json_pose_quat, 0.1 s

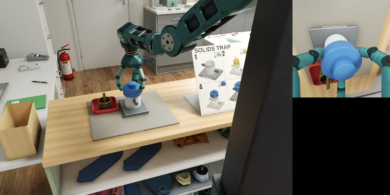R 486 337 974, -22 5 -97, -95 22 23, 78, tips 0 -47 152, 41 24 152, -41 23 152. Camera -411 241 1442, 86 3 -50, 3 -100 -2
{"arm": {"position": [0.486, 0.337, 0.974], "rotation": [0.071, 0.618, -0.778, -0.089], "gripper": 0.078, "thumb": [0.000, -0.047, 0.152], "index": [0.041, 0.024, 0.152], "middle": [-0.041, 0.023, 0.152]}}

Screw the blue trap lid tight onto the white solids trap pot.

{"arm": {"rotation": [0.068, 0.596, -0.795, -0.091], "gripper": 0.062, "thumb": [0.000, -0.024, 0.146], "index": [0.012, 0.007, 0.142], "middle": [-0.012, 0.007, 0.142]}}
